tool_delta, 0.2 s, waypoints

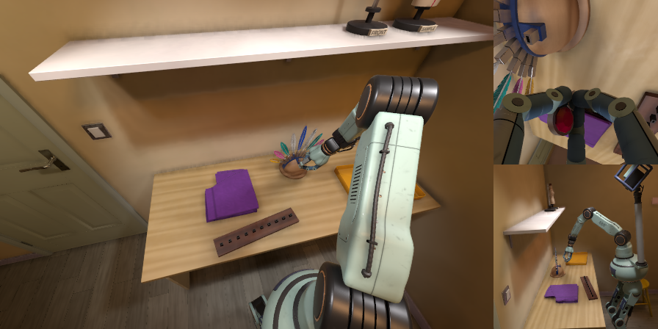R 278 675 576, -38 90 19, -13 14 -98, 4, tips 0 -14 146, 4 2 145, -10 7 145. Base. Camera 834, 0 76 66, 100 0 0

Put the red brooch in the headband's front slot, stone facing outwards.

R502488497508504517496t500508496i496498498m506491495
